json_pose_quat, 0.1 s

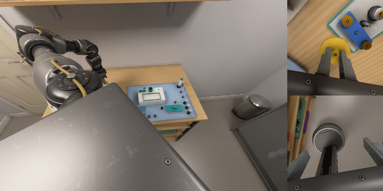R 408 -206 393, 0 0 -100, 0 -100 0, 110. L 206 713 119, 0 -1 -100, -5 100 -1, 16. Base. Head 52 54. Camera 96 58 732, 37 46 -81, 78 -62 0
{"right": {"position": [0.408, -0.206, 0.393], "rotation": [0.000, -1.000, 0.001, 0.000], "gripper": 0.110}, "left": {"position": [0.206, 0.713, 0.119], "rotation": [0.001, -0.025, 1.000, -0.003], "gripper": 0.016}, "base": [0.000, 0.000, 0.000], "head": [0.899, 0.940]}

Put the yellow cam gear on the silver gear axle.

{"left": {"position": [0.162, 0.754, 0.113], "rotation": [0.000, -0.095, 0.996, 0.003], "gripper": 0.009}, "head": [0.898, 0.940]}
